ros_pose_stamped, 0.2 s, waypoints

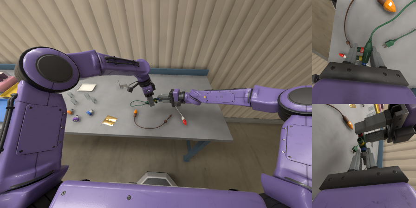R 563 -1 109, 23 90 -36, 31 28 91, 17. L 534 56 105, -20 -22 -95, 90 35 -27, 39. Camera 126 4 593, 63 3 -78, 5 -100 0
right_pose: {position: {x: 0.5630, y: -0.0014, z: 0.1090}, orientation: {x: 0.199, y: 0.801, z: 0.565, w: 0.006}}
right_gripper: {position: 0.0173}
left_pose: {position: {x: 0.5336, y: 0.0565, z: 0.1047}, orientation: {x: -0.549, y: -0.822, z: 0.151, w: 0.023}}
left_gripper: {position: 0.0394}

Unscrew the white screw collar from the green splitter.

right_pose: {position: {x: 0.5626, y: -0.0023, z: 0.1058}, orientation: {x: 0.079, y: 0.746, z: 0.651, w: 0.112}}
right_gripper: {position: 0.0113}
left_pose: {position: {x: 0.5350, y: 0.0554, z: 0.1056}, orientation: {x: -0.546, y: -0.824, z: 0.152, w: 0.017}}
left_gripper: {position: 0.0294}
